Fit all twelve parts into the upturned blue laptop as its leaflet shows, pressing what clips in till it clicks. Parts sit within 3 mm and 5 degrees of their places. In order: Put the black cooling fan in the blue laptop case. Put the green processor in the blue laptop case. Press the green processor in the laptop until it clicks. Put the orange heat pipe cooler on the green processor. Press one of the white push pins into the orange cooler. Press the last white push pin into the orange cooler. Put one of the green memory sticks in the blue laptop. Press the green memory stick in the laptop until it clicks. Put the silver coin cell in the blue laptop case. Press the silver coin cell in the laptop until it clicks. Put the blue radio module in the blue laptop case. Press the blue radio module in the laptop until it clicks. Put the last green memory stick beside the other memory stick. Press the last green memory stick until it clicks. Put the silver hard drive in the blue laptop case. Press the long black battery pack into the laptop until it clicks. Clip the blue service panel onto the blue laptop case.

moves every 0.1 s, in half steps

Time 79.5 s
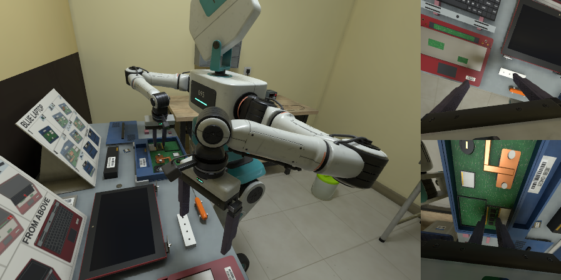C526 R445618473488594531407500463029e407544511 L507597335500600500426500567128e580545340

hold
hold
hold
R498502500
R498494500
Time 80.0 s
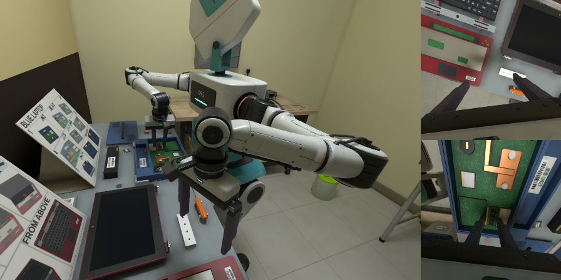C526 R445618473488595530407500463038e407544511 L507598335500600500426500567128e580545340

R498486500
R500486500
hold
R500498500
R500498500500500500472
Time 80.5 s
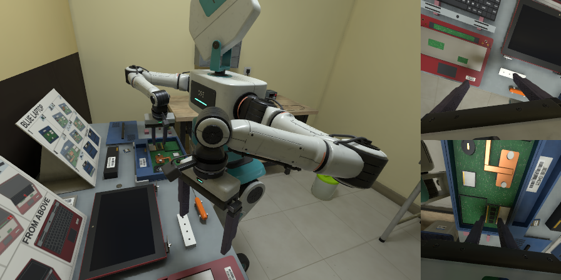C526 R445616473488595530407500463038e407543511 L507597335500600500426500567128e580545340

hold
hold
hold
hold
hold
R500502500
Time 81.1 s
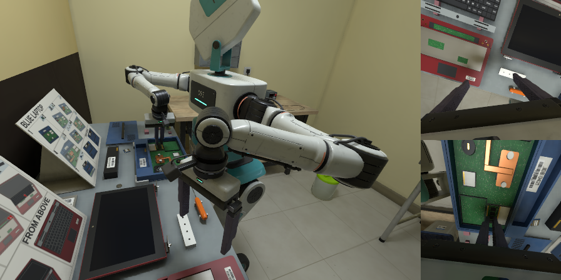C526 R445616473488595530407500463009e407543511 L507597335500600500426500567128e580545340

R500510500
R500520500
R500522500
R500522502
R500524502
hold
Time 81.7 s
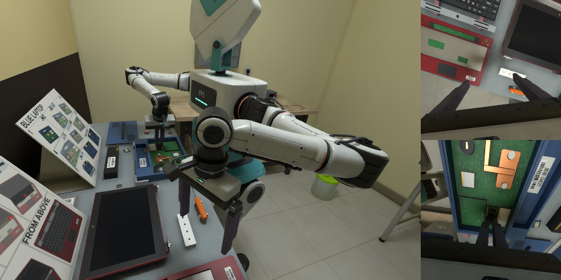C526 R445618473487594530407499463009e407544511 L507598335500600500426500567128e580545340

hold
R500508502
R497492504498502498500
R488478510493514497500
R476470520485528495500
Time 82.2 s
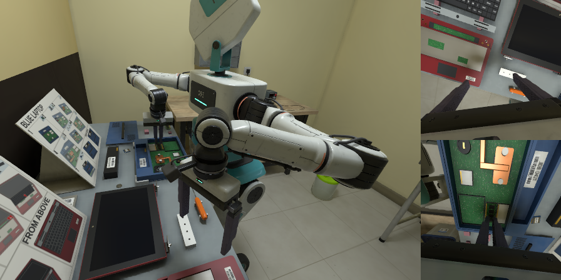C526 R443615474492596527404500470009e407543515 L507598335500600500426500567128e580545340

R462474529476542495500
R453478534470554496500
R446480536468558498500
R444480538471558501500
R439478543483560503500
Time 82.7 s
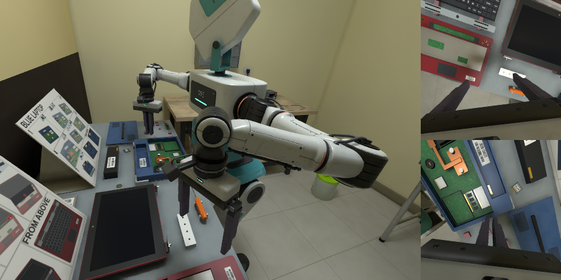C526 R429609485501600501403501523009e420544555 L507597335500600500426500567128e580545340

R436476549493564503500
R435476553500566502500
R435476553502566500500
R433478552502566500500
R435478553502564500500
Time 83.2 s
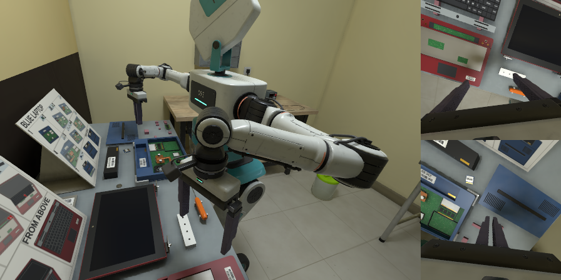C526 R411602499501600500436501577009e432545570 L507597335500600500426500567128e580545340

R440478549502562500500
R445480544502556502500
R455484534502544502500
R469490525500530500500
R485494513500516500500
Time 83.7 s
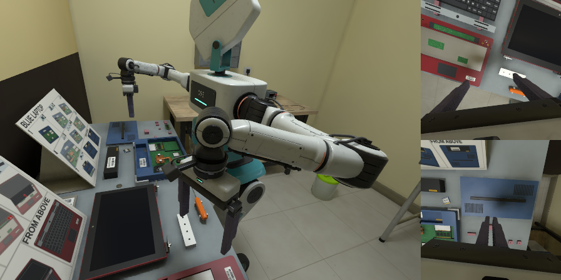C526 R399597509501600499473501596009e435545573 L507597335500600500426500567128e580545340

hold
hold
hold
B499500496
B496500484
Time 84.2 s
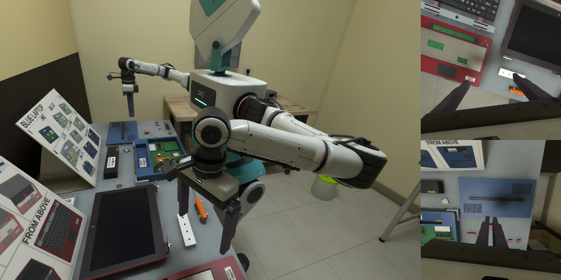C526 R400597511501600500475500597009e436545574 L506598335500600500426500568128e580545340

B492500468
R499502504 L500500502 B489500453
L498500502 B486501442
R502500502 B485501436
B485501435
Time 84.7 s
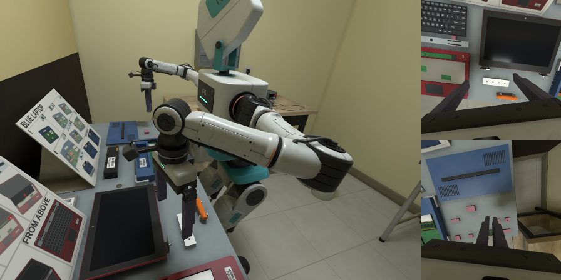C526 R418597540501600500495500600009e463545592 L485598346500600500442500581128e560545335

B486501440
L500500500 B487501448
B490500461
R498500498 B495500476
L500500498
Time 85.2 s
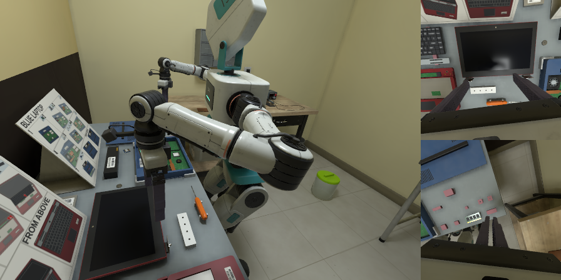C526 R435597558500600499510501599009e492545604 L471597356500600500455501589128e541545334

R496500497
L502500498
hold
hold
hold
L478506520500494500460
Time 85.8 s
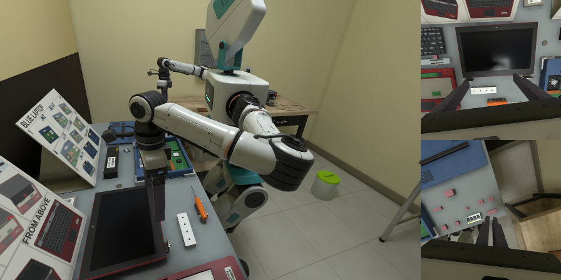C526 R434597557500600499510500599009e491545604 L472597356500600500455500589128e542545334

L453514542500488500460
L441518554500484500460
L433520560500482500500
L431522564502482500460
L429522564502482502460
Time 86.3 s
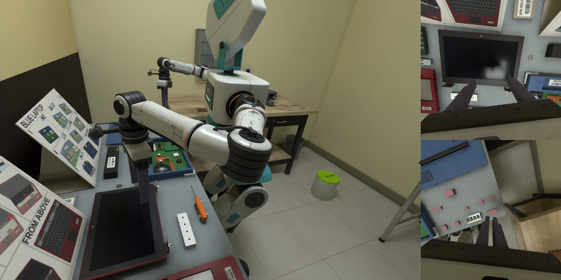C526 R434597557500600500510500599009e491545604 L456602371501600500442501581079e521543335

L431522562500480502460
L431524562500480502476e417496529
L431526564502482502500e420494535
L433528562502482502500e421504540
L436528557500484502500e429508541
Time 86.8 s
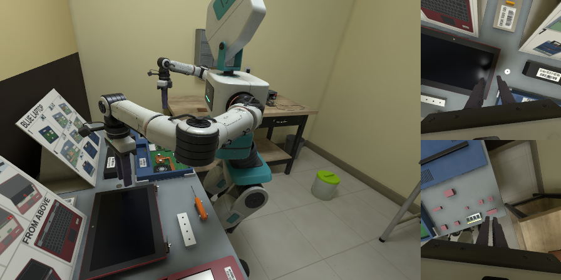C526 R434597557501600500510500599009e491545604 L437609389501600500428501569035e497543345

L443528550500486502500
L459528535500488502500
L475524522502494502500
L490514510502498502500
hold
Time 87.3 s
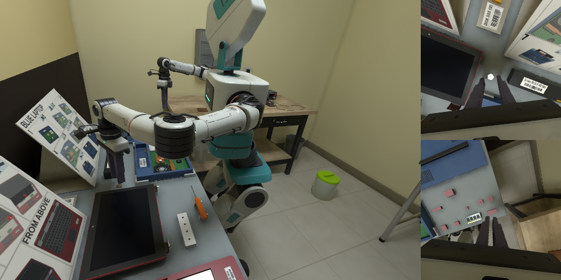C526 R434597557500600500510500599009e491545604 L427616398500600500422500562035e486545352

hold
L500500498500500500500
hold
L500504500
L498518498
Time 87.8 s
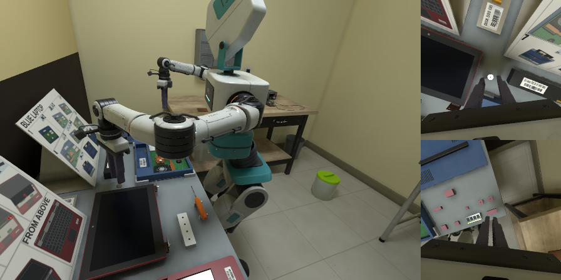C526 R434597557500600499510501599009e491545604 L427616398500600500422500562035e487545352

L499532496500498500500
L500532498
L500524500
L500514500
L500508500
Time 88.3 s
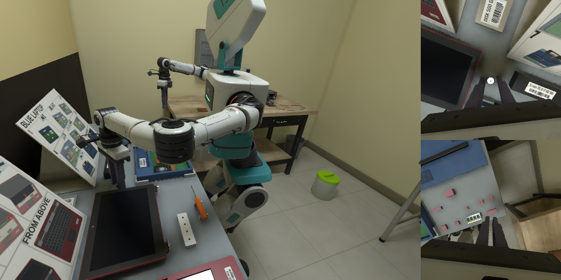C526 R434597557500600499510500599009e491545604 L427623397500600500421500562035e486548352

hold
hold
L500500500500500500475
hold
hold
hold
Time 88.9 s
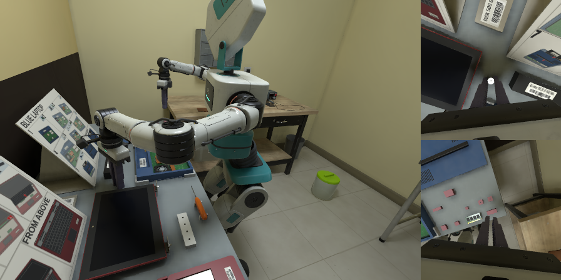C526 R434597557500600499510501599009e491545604 L427624397500600500421500562018e486549352

hold
hold
L502496500
L509472508
L517448518
L536444535
